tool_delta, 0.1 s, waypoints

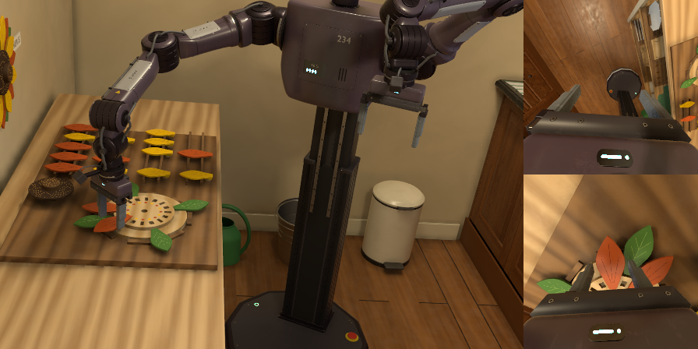R -296 916 1435, 0 100 0, -75 0 66, 63. L 333 559 1304, 0 100 0, -93 0 37, 110. Base. Camera 980, 5 46 88, 99 -10 0

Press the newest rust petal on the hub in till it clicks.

R480499486500500502460 L500500500500500500500 B500500500
